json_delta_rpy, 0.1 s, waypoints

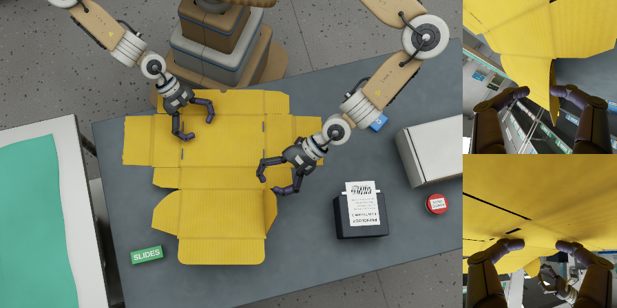R 410 144 6, 31 71 -64, -92 39 0, 46, tips 0 -31 130, 0 32 130. L 502 375 95, 72 -42 -55, 12 86 -50, 30, tips 0 24 130, 0 -23 131. Base. Camera 726 375 1280, -22 -10 -97, -40 92 0

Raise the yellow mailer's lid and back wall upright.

{"right": {"position": {"x": -2.2, "y": -1.0, "z": -10.0}, "rotation": {"roll": -0.6, "pitch": 0.2, "yaw": 0.2}, "grip": 0.43, "thumb": {"thumb_x": 0.0, "thumb_y": -1.6, "thumb_z": 1.9}, "index": {"index_x": 0.0, "index_y": 6.6, "index_z": 3.1}}, "left": {"position": {"x": 0.2, "y": -0.2, "z": 0.2}, "rotation": {"roll": 0.0, "pitch": -0.1, "yaw": 0.0}, "grip": 0.23, "thumb": {"thumb_x": 0.0, "thumb_y": -0.8, "thumb_z": -0.2}, "index": {"index_x": 0.0, "index_y": 0.8, "index_z": 0.4}}, "base": {"forward": 0.2, "left": -0.1, "turn_left": 0.0}}
